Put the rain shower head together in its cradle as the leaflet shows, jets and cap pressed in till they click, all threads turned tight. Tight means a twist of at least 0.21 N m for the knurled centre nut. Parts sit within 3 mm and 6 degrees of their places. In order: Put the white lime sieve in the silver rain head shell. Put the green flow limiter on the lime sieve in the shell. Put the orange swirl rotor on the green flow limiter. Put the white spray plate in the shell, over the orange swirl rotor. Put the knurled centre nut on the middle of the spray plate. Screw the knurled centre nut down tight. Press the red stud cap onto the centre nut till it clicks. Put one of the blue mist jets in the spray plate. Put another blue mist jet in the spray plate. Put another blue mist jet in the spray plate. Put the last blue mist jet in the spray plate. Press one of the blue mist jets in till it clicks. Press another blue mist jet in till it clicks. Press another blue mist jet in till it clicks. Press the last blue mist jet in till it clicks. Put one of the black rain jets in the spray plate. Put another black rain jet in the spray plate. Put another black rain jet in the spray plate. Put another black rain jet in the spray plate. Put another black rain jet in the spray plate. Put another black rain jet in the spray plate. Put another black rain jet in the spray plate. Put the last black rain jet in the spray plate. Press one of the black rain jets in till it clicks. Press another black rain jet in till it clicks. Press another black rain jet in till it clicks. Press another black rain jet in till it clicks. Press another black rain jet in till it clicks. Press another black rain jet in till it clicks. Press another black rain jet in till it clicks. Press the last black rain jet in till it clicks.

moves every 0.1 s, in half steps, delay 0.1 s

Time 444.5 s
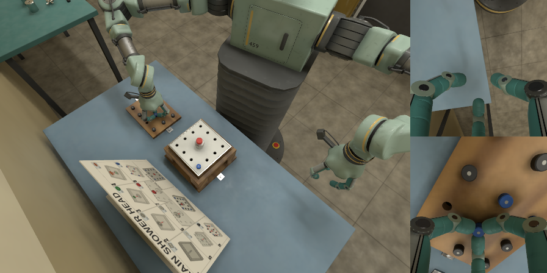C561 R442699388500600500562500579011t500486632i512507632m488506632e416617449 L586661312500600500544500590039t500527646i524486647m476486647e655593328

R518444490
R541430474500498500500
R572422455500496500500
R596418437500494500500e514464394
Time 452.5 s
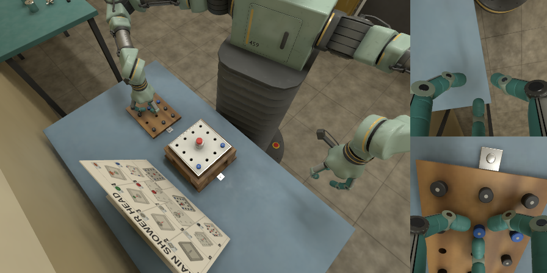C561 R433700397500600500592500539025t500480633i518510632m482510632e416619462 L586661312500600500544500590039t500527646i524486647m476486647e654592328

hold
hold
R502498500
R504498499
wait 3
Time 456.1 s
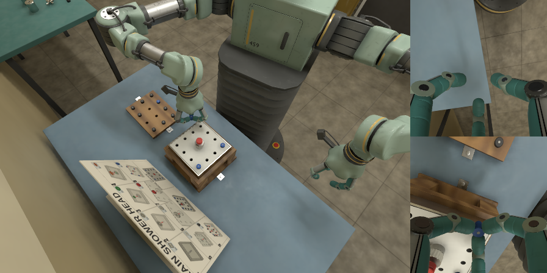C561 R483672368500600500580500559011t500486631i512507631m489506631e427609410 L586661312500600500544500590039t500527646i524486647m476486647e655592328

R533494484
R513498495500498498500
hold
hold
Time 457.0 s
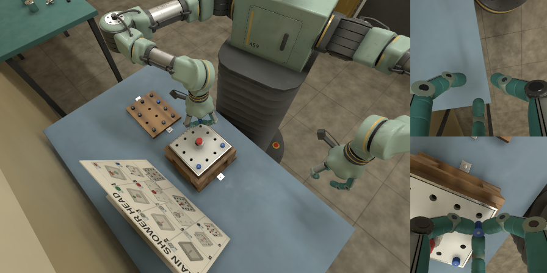C561 R491671363500600500578500563011t500486631i512507631m489506631e432608401 L586661312500600500544500590039t500527646i524486647m476486647e655593328

hold
hold
R499498504
Ri493495495m507495495
hold
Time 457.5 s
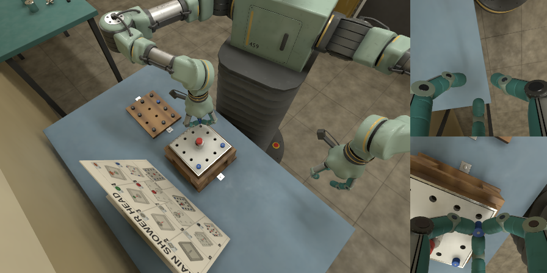C561 R491671363500600500578500563011t500486631i512507631m489506631e432608402 L586661312500600500544500590039t500527646i524486647m476486647e655593328

hold
R501506504
R503516503
R503524503
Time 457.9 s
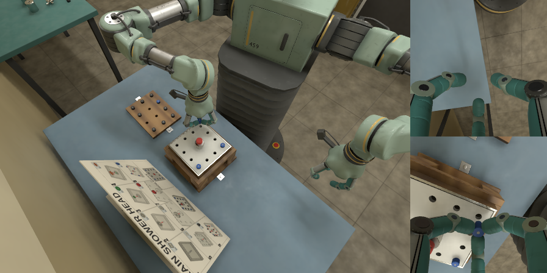C561 R491671363500600500578500563011t500486631i512506631m489505631e432608402 L586661312500600500544500590039t500527646i524486647m476486647e655593328

R501524504500502500500
R499518502498514500500
R499514502498526500500
R499510502500536500500
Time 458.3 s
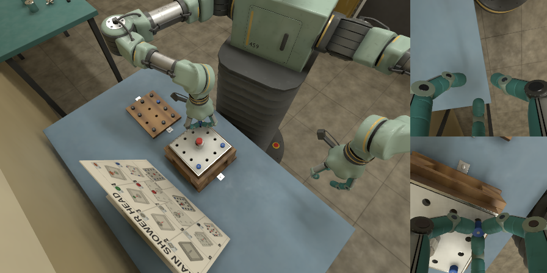C561 R491675363500600500579500561011t500486631i512506631m489505631e432611401 L586661312500600500544500590039t500527646i524486647m476486647e655593328

R501510504500540500500
R500508502500542500500
R501510504500540500500
R499506502500528500500
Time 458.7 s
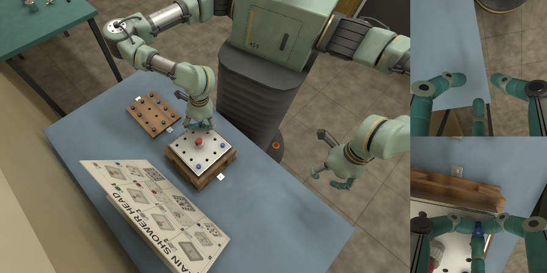C561 R491677363500600500589500545011t500486631i512506631m489505631e432614401 L586661312500600500544500590039t500527646i524486647m476486647e655593328

R499502502500516500500
hold
hold
hold
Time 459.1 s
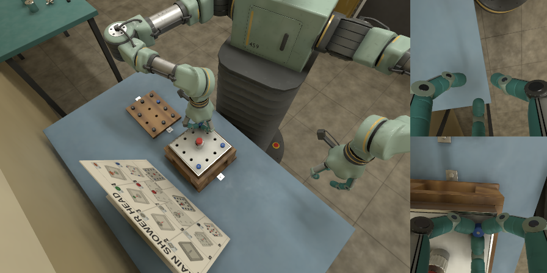C561 R491678363500600500595500531011t500486631i512506631m488505631e432616401 L586661312500600500544500590039t500527646i524486647m476486647e655593328

Rt500504498i495496497m505498497
Rt500501499i498499499m502499499
Rt500499500i501500500m499500500
Rt500498500i502501500m498501500
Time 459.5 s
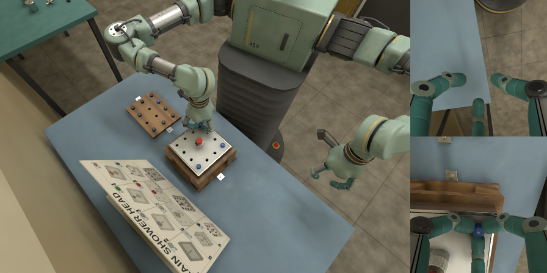C561 R491678363500600500595500530012t500485632i512507632m488506632e432616401 L586661312500600500544500590039t500527646i524486647m476486647e655593328

Rt500497500i503501500m497501500
Rt500496500i504502500m497502500
Rt500496500i504502500m496503500
Ri503502500
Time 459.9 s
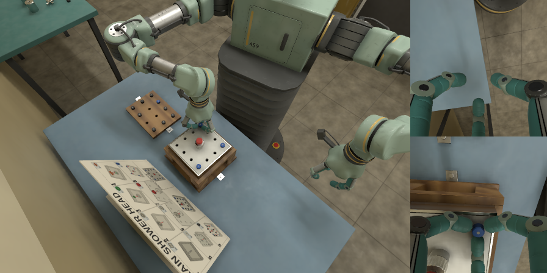C561 R491678363500600500595500530018t500482632i515508632m485507632e432616401 L586661312500600500544500590039t500527646i524486647m476486647e655593328

Rt500498501i502502501m498502501
hold
R501494504m499501501
R499478504
R494462510
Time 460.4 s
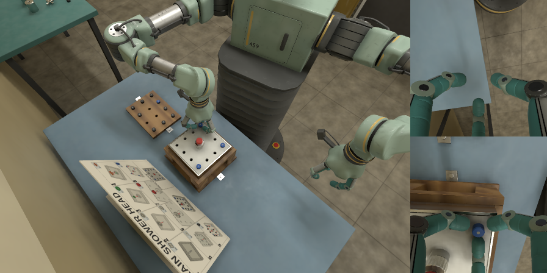C561 R491678363500600500595500530025t500479633i518510633m482510633e432616401 L586661312500600500544500590039t500527646i524486647m476486647e655593328

R468456530500508500500
R439464555500516500500
R408490583500524500500
R392516599500528498500
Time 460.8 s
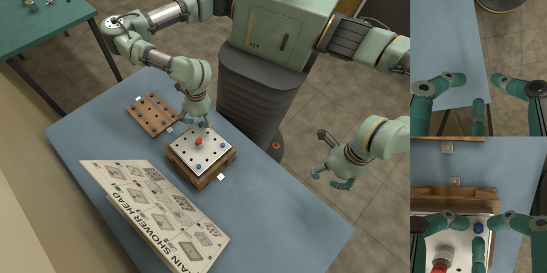C561 R487672367500600500596500527026t500479633i518510633m482510633e429612407 L587661312500600500544500590039t500527646i524486647m476486647e655593328

R385540605500532500500
R385552605500532500500
R386560602500532502500
R390564601500530500500e481518669
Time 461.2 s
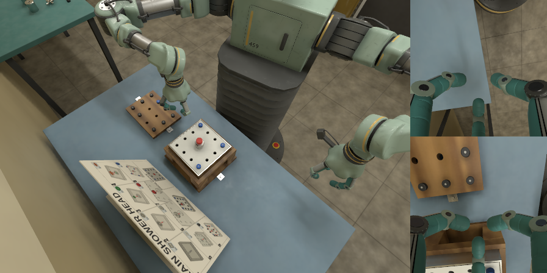C561 R471676381500600500599500512026t500479633i518510633m482510633e418615433 L586661312500600500544500590039t500527646i524486647m476486647e655593328

R395568598500528500500
R402568590500526500500
R420566572500520502500
R442558552500516502500
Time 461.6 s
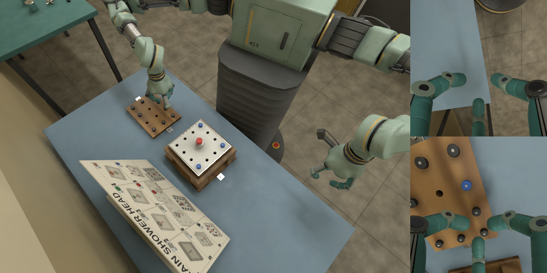C561 R452687397501600499600499495026t500479633i518510633m482510633e416618460 L586661312500600500544500590039t500527646i524486647m476486647e655592328

R469550528
R487540513
R497526505
hold
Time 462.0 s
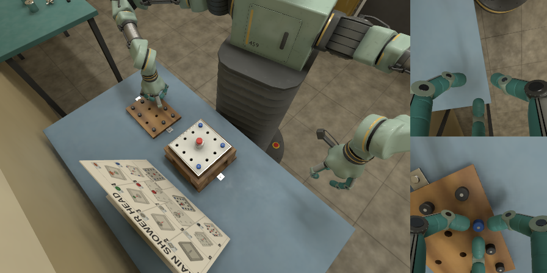C561 R443697406501600500599499486026t500479633i518510633m482510633e417621469 L586661312500600500544500590039t500527646i524486647m476486647e654592328

R502502501
hold
hold
Rt500505500i496498500m505498500
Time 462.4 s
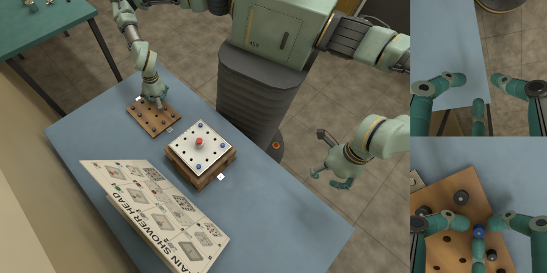C561 R442700406500600500599500486026t500479633i518510633m482510633e417621469 L586661312500600500544500590039t500527646i524486647m476486647e654592328

hold
Rt500505500i496498500m505498500
Rt500504500i496497500m504497500
Rt500504500i496497500m504497500
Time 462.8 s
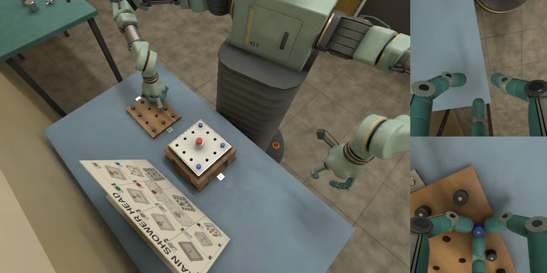C561 R443700406500600500599500486016t500484633i514508632m487508633e417621469 L586661312500600500544500590039t500527646i524486647m476486647e654592328

Rt500504500i496497500m500499500
Rt500500499i498499498m502499498
Rt500502497i495497496m506497496
Rt500505495i492496493m510495493
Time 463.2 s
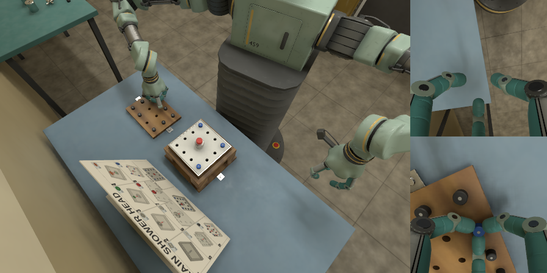C561 R443700406500600500599500486013t500486633i512507633m487507633e417621469 L586661312500600500544500590039t500527646i524486647m476486647e654592328

hold
Rt500505497i492496495
Rm508495495
R500492502i493496496
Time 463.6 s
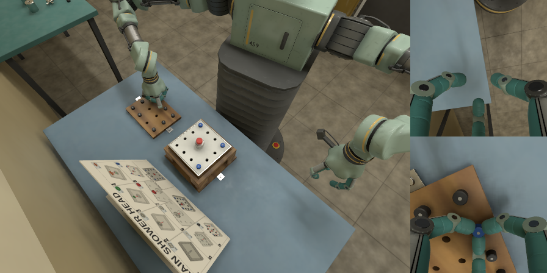C561 R443700406500600500599500486011t500486631i512507631m489507632e417621469 L586661312500600500544500590039t500527646i524486647m476486647e654592328

R500484502
R502472500
R504458493
R514448470500494500500
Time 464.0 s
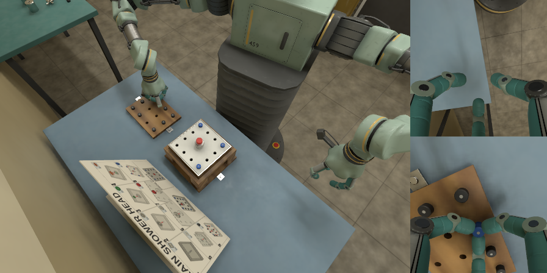C561 R443697406500600500599500486011t500486631i512506631m489506632e417621469 L586661312500600500544500590039t500527646i524486647m476486647e654592328

R530442436500486500500
R546438399500478500500e490488377
R559436373500472500500e497484345
R566436358500470500500e507474328
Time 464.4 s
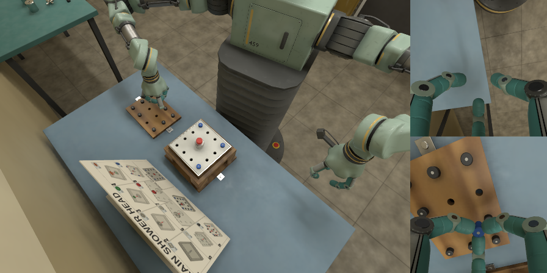C561 R448688394500600500600500494011t500486631i512506631m489506632e416619460 L586661312500600500544500590039t500527646i524486647m476486647e654592328

R569436353500470500500
R569440353500470500500
R569442355500468500500
R566446359498470500500
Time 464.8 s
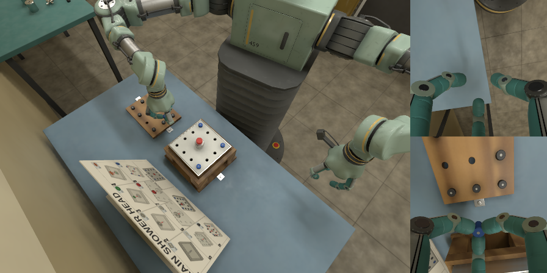C561 R459678369500600500599500512011t500486631i512506631m489506632e418614431 L586661312500600500544500590039t500527646i524486647m476486647e654592328

R562454369498472500500
R551466392498478500500
R537482422500482498500
R522492454
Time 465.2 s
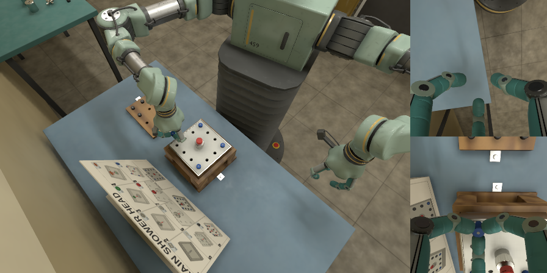C561 R469671348500600501596500527011t500486631i512506631m489506632e428609408 L586661312500600500544500590039t500527646i524486647m476486647e655592328

R510496479498494500500
R503498495498498500500
hold
hold
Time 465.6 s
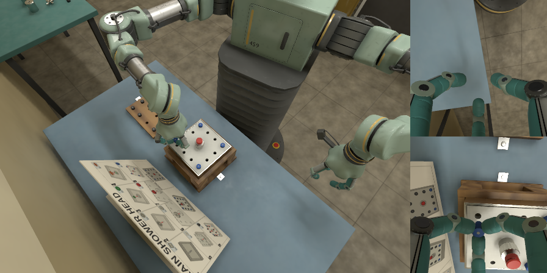C561 R471671343500600500595500531011t500486631i512506631m489506632e431608402 L586661312500600500544500590039t500527646i524486647m476486647e655592328

hold
R499506502
R499516502
R497522503
R497522503498502500500
